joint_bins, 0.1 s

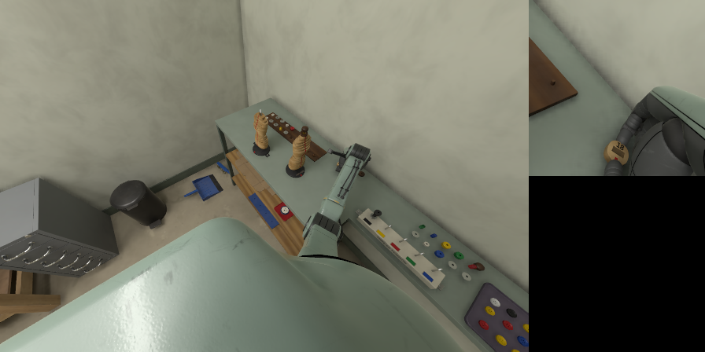R joints -23 35 71 2 -68 1, 737 306 -3, -2 5 -100, 93 38 0, 11, tips 23 34 128, 24 75 130, 8 53 82, -13 48 73. Torso joints 549. Base. Head 55 55. Camera 71 59 738, 33 47 -82, 82 -57 0

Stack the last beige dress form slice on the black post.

128 128 128 128 128 128 0 128 128 128 128 128 128 128 128 127 128 128 127 128 128 128 128 128 128
